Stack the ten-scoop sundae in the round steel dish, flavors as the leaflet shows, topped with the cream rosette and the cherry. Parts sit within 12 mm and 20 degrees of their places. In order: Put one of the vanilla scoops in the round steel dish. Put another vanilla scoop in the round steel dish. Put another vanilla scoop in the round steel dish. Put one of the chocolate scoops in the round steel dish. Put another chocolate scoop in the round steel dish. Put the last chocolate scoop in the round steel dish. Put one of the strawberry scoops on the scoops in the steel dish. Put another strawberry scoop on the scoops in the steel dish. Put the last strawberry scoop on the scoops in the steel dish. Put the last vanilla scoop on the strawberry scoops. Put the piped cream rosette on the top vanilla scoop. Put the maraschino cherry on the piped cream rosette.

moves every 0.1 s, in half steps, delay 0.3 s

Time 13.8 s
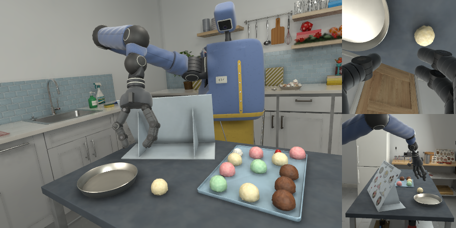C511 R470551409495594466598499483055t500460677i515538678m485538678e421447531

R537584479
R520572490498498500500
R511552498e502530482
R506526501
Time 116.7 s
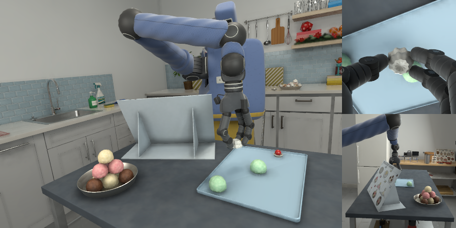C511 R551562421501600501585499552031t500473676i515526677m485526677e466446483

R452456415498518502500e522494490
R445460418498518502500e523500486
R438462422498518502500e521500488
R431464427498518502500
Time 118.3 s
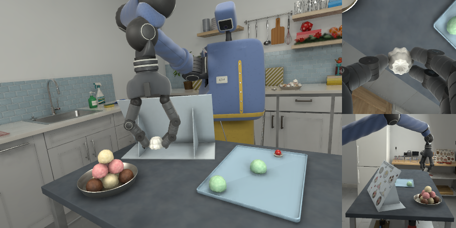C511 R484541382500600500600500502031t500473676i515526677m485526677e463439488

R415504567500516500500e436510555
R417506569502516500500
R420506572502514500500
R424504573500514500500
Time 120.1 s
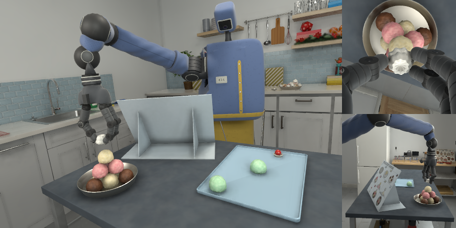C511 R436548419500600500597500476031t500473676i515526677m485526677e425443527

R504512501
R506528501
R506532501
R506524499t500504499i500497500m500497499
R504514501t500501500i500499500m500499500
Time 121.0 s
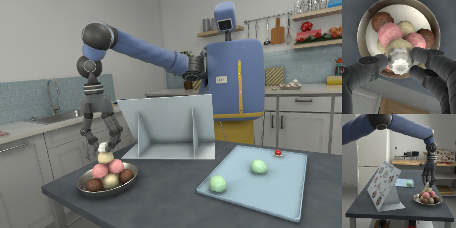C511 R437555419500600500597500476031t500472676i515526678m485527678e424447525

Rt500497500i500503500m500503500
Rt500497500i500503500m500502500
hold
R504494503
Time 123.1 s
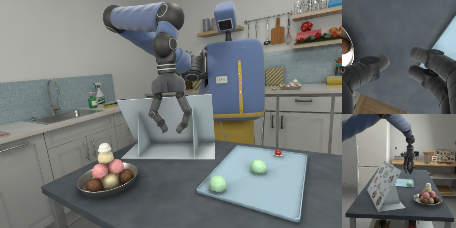C511 R501544420499600500599501485028t500475676i515525678m485525677e443432511

R613514516500494498500e542506455
R611516518500494498500e543508456
R610518522500494498500e545510456
R608524523500494498500e548514454
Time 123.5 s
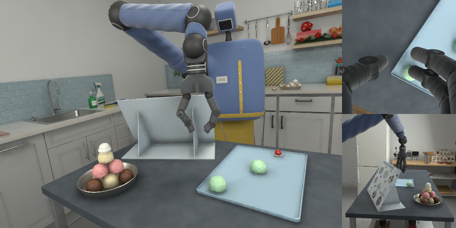C511 R524547423499600500599501489032t500472677i515526678m485526678e453431502

R608526523500492498500e550516453
R605530525e552518453
R605532527500494498500
R602536528498494500500
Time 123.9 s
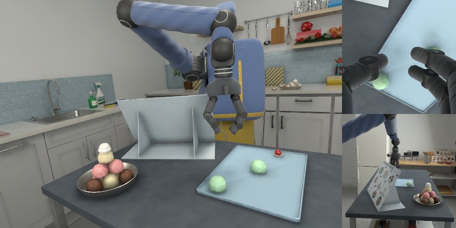C511 R547552427499600500600501494032t500472677i515526678m485526678e464432492

R600536528498494500500
R602540528500494498500e564526454
R600542530500494498500e568526456
R596542529e567530458
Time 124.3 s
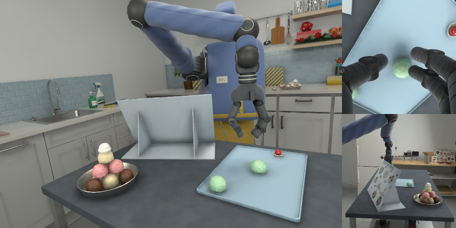C511 R568560433499600500600501498032t500472677i515526678m485526678e477435482

R586542527500498500500
R567536521
R546528515
R523514507
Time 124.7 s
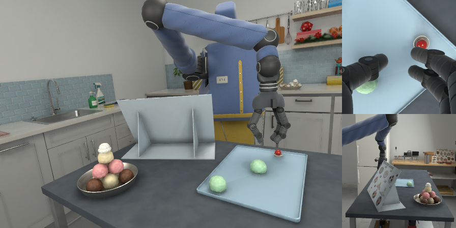C511 R589569439499600500600501501032t500472677i515526678m485526678e493440472

hold
hold
hold
R502498502
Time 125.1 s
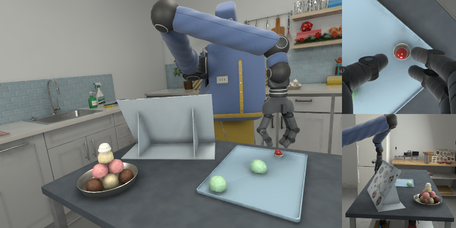C511 R597574441499600500600501501032t500472677i515526678m485526678e502445468

hold
hold
R502500502
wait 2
R502498500
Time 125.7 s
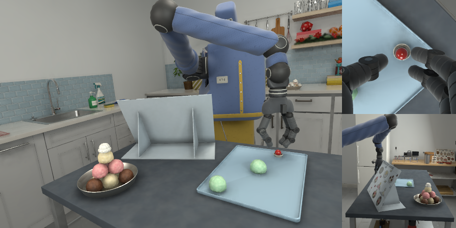C511 R597574441500600500600500502032t500472677i515526678m485526678e501445467

hold
R504506501
R504520501
R504530501
R502528500
R502520500e497510495
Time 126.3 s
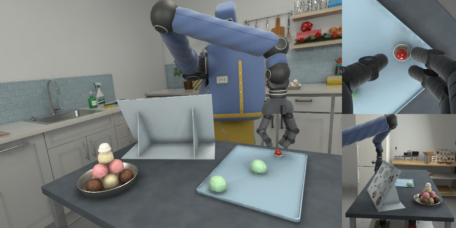C511 R597576441500600500600500502032t500472677i515526678m485526678e501446467

R504514503
R504506503
hold
hold
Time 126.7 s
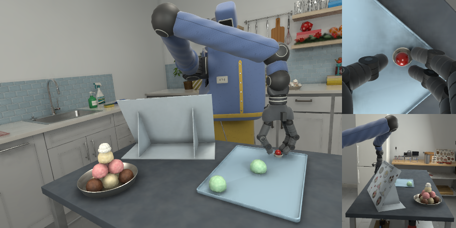C511 R597582441500600500600500502032t500472677i515526678m485526678e502449466

hold
R502502500t500505500i500496500m500496500
R502504500498498498500
R502504500t500505500i500496500
R502502502500500500500t500505500i500496500m500496500
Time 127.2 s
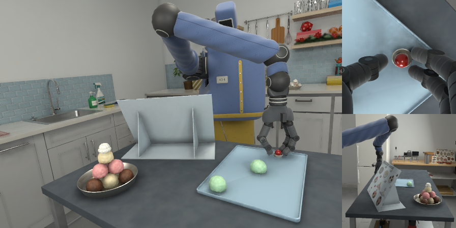C511 R597582441500600500600500502032t500472677i515526678m485526678e503450465

Rt500505500i500496500m500496500
Rt500505500i500496500m500496500
R502498500t500500499i500496500m500501500
R500496500t500499499i500495500
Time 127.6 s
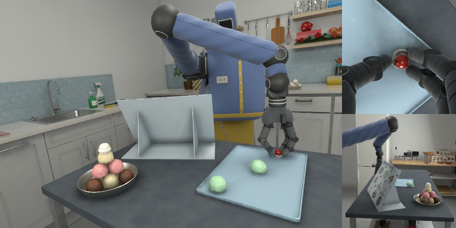C511 R597583441500600500600500502020t500479677i515521678m485521678e502451465

R494480499t500499500i500495500
R482462496i500495500
R457448491500502500500t500501500i500499500m500499500
R431444486500504500500t500504499i500498499m500496500e438464537
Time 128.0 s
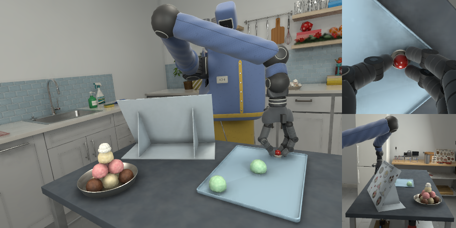C511 R597583441500600500600500502017t500479676i515517678m485521678e502451465

R412444479500504500500t500505500i500498500
R405448477500504500500m500496500
R403452477502506502500t500504500m500496500
R403454477502506502500m500496500e434474546
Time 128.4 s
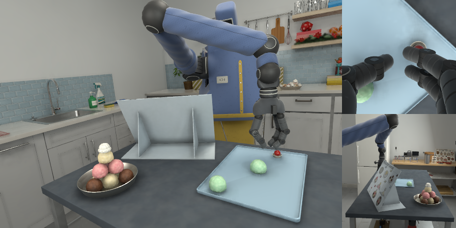C511 R585572438501600499600499500013t500481676i515514678m485519678e493444470

R403452475500506502500t500501500i500499500m500499500e437472549
R403448475500506502500t500503499i500496499m500498499e437476551
R407442475500506502500t500501500i500499500m500499500e446478548
R409438474500506502500t500503499i500498499m500498499e452476548
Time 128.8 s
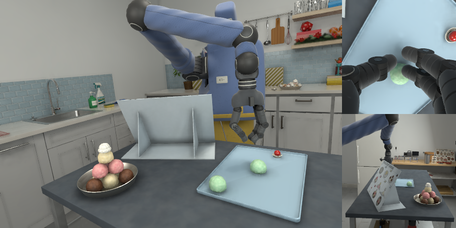C511 R564562432501600500600499496006t500486676i515513678m485515678e476438480

R414432473500506502500t500499501i500502501m500499501e460472547
R415432475500506502500e464474546
R412434479500506502500i500502501e466476546
R407442484502506502500e465482544
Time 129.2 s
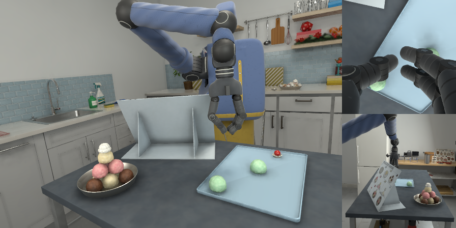C511 R544550427501600499600499492002t500488676i515511677m485513677e463433492

R400454488502506502500e463488544
R396466490500508502500e459494543
R391478493500508502500e457502542
R391486497500506502500e458508539
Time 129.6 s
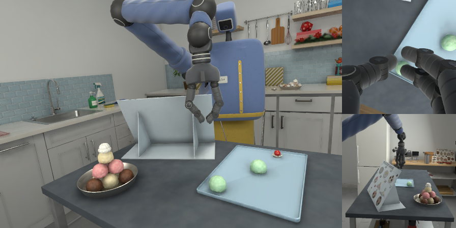C511 R524537422501600500599499488004t500486677i515512678m485513678e455427502

R390494499500506502500e460512537
R390498499500506502500e463512533
R390502501500506502500e464516529
R390504501500506502500e466516528
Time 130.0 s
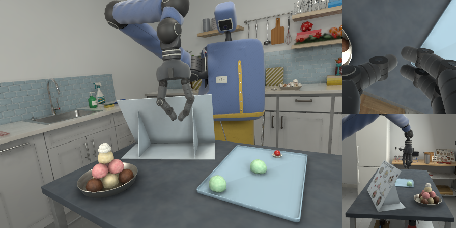C511 R500534420501600500598499483004t500486677i515512678m485513678e446427512

R390506501e468518526
R392506501500504502500e471520523
R392510501500504502500e474520519
R392512501e476520516
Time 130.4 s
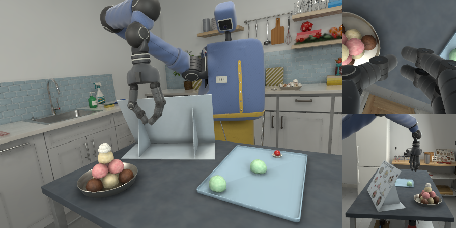C511 R476535420501600500598499479004t500486677i515512678m485513678e437429520

R394512501e479522512
R402514503e482522509
R424514501e487520504
R449512502e492516498
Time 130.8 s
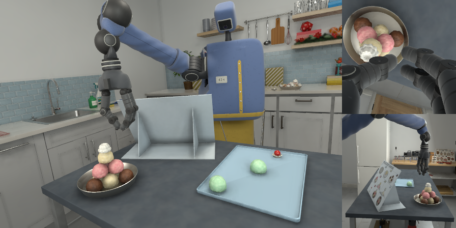C511 R455537419501600500597499477004t500486677i515512678m485513678e431433525

R477506502
R494500501
R502496500500502502500
R504496503
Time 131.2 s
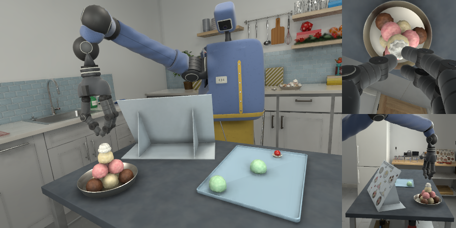C511 R436541419501600500597499477004t500486677i515512678m485513678e428436527

hold
hold
hold
R504496501
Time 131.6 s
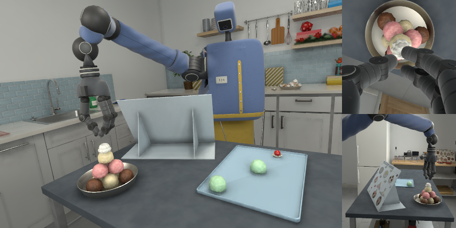C511 R436541419500600500597500476004t500486677i515512678m485513678e428436528

hold
R504496501
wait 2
R512480502t500496500i500504500m500503500
R527466505t500488500i500512500m500512500
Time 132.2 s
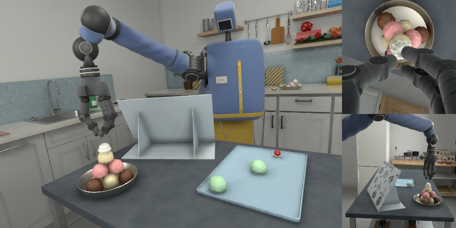C511 R436541419500600500597500476004t500486677i515512678m485513678e428436527

R557460509t500483500i500517500m500517500
R586466511e513482494
R606476513e516482489
R611486514e515490485
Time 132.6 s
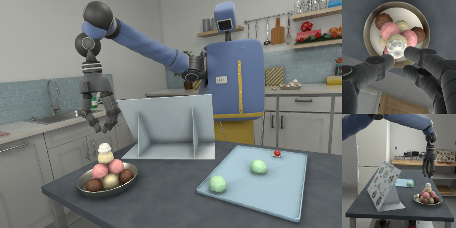C511 R440537420500600500597500476018t500479677i515519678m485519678e428435528

R613492514e516494483
R613496514e516496479
R613500514e517498475
R613502516e520498471
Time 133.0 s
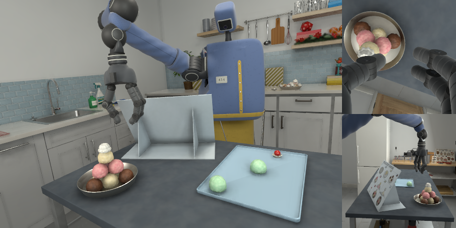C511 R461533422499600500597501476039t500469677i515530679m485530678e432430527

R613504516e522498470
R613504514e525500466
R613506514e528502463
R613508514e531502459
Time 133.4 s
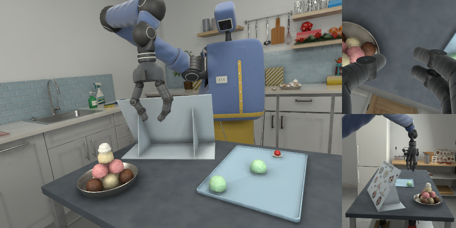C511 R485534426499600500597501476039t500468677i515530679m485530678e436428523

R613508514e533502458
R611512516e538504454
R611516516e540506453
R611520514e543508449
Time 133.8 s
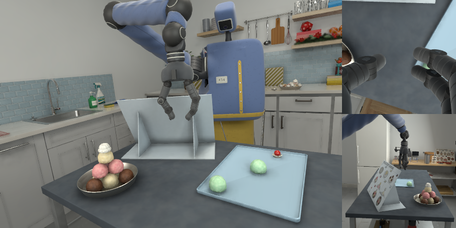C511 R509536429499600500597501476039t500468677i515530679m485530678e443427515

R609524516e545512448
R609528516e547516446
R605534515e550520445
R605538515e552522443
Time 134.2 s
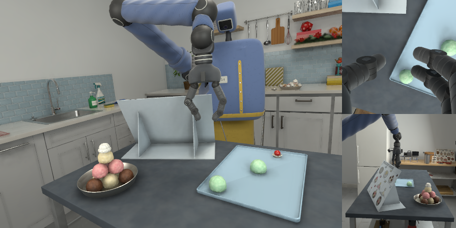C511 R532540432499600500597501476039t500468677i515530679m485530678e453426505

R603544514e554526441
R602546512e558530442
R599550514e560534443
R597554513e560538445
